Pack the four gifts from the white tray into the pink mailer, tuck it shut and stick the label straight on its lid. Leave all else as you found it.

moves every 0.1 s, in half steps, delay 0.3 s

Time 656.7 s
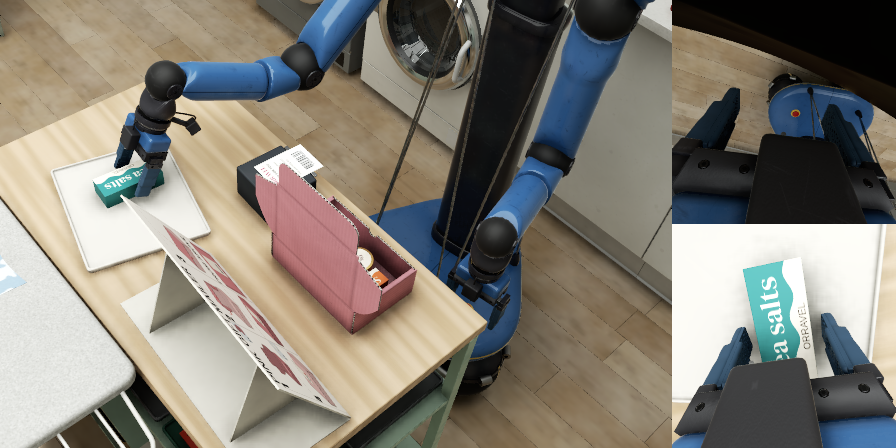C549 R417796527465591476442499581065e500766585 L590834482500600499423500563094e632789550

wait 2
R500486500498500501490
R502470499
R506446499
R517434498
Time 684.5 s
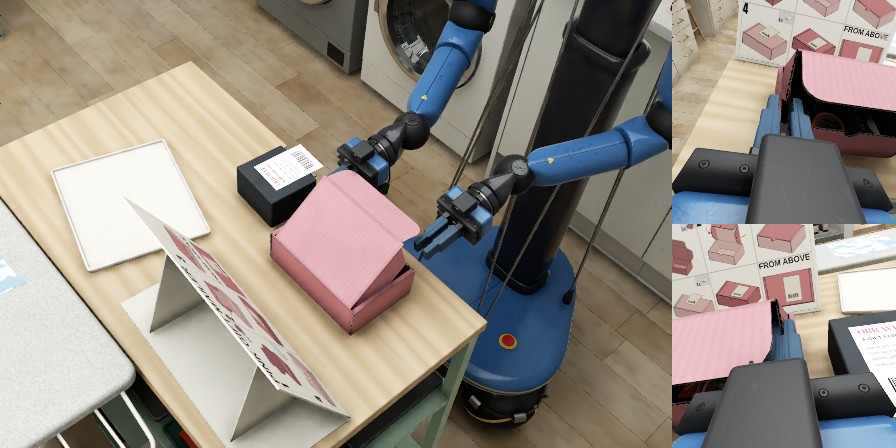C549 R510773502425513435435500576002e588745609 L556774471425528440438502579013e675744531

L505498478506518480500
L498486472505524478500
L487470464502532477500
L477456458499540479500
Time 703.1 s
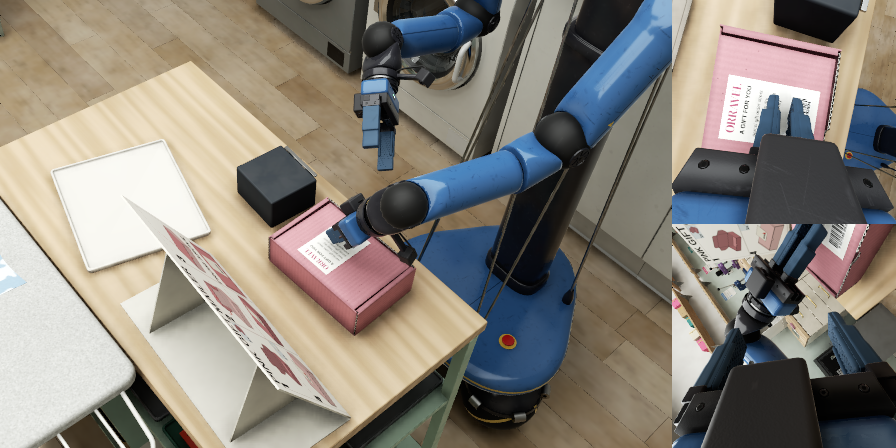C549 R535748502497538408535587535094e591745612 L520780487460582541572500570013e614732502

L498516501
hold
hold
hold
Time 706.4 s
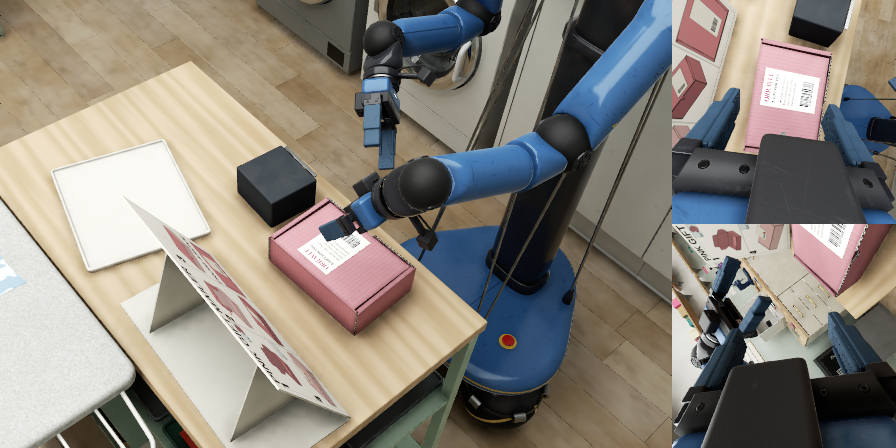C549 R535748503497538408535587535094e592745612 L520751470460582541572500570094e608723490

hold
hold
hold
hold
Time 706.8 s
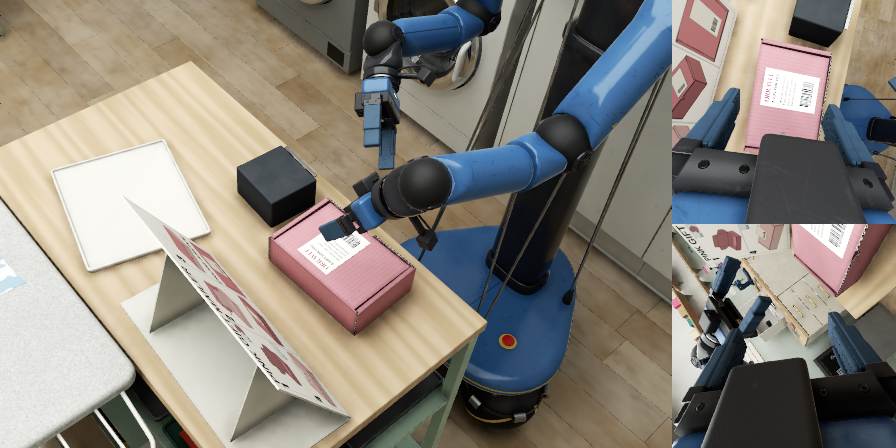C549 R535748503497538408535587535094e592745612 L520752470460582541572500570094e608723490

done
